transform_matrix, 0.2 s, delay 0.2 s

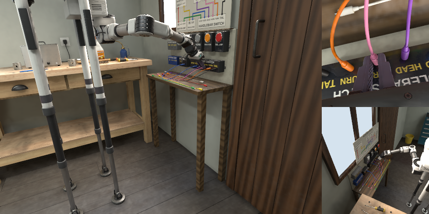R 816 -241 865, 63 -3 -78, 5 100 1, 11. Base. Camera -112 -1271 1061, 46 82 -33, 86 -50 -5
matrix: -0.775 0.050 0.629 0.816 0.044 0.999 -0.025 -0.241 -0.630 0.008 -0.777 0.865; gripper: 0.011
base: 0.000 0.000 0.000

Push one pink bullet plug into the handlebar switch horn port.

matrix: -0.771 0.048 0.635 0.828 0.040 0.999 -0.026 -0.241 -0.635 0.006 -0.772 0.865; gripper: 0.000
